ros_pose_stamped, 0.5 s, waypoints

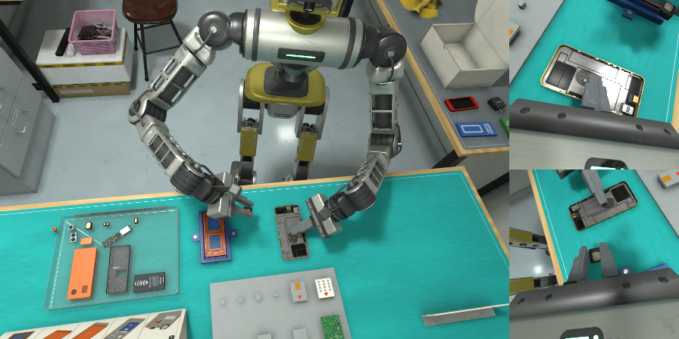R 441 -100 76, 1 69 -72, 100 -1 0, 19. L 472 41 17, 28 -66 -69, -92 -38 0, 0. Base. Camera 738 -104 840, -48 2 -88, -7 100 6
right_pose: {position: {x: 0.4408, y: -0.0997, z: 0.0765}, orientation: {x: -0.658, y: -0.655, z: -0.265, w: 0.261}}
right_gripper: {position: 0.0186}
left_pose: {position: {x: 0.4718, y: 0.0414, z: 0.0167}, orientation: {x: 0.764, y: -0.513, z: 0.326, w: 0.216}}
left_gripper: {position: 0.0000}
base: {forward: 0.0000, left: 0.0000, turn_left: 0.000}

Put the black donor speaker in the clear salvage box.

right_pose: {position: {x: 0.4638, y: -0.1789, z: 0.0795}, orientation: {x: -0.771, y: -0.515, z: -0.313, w: 0.207}}
right_gripper: {position: 0.0000}
left_pose: {position: {x: 0.4707, y: 0.0414, z: 0.0079}, orientation: {x: 0.768, y: -0.514, z: 0.316, w: 0.214}}
left_gripper: {position: 0.0005}
